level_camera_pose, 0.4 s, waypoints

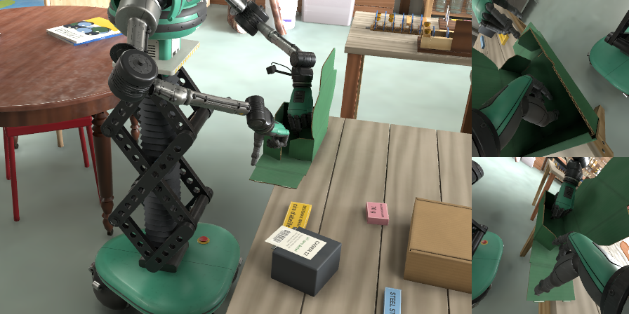R 109 852 1601, -4 99 14, 58 -9 81, 71, tips 15 -12 123, 16 104 124, 6 43 74, -10 40 66, -21 38 60. L 224 888 1828, 20 96 21, 26 -26 93, 14, tips 15 -26 125, 15 -66 125, 7 -44 74, -10 -40 66, -22 -39 59. Base. Camera 1710, 1 48 88, 100 -3 0
R527713650496599514558491581071t500500500i500500500m500500500r500500500l500500500 L556722707520596521526474593014t500500500i500500500m500500500r500500500l500500500 B500500500

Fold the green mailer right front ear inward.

R533713664496599514558491581071i499501500 L556724707520595522526473593027i497474501l500500499
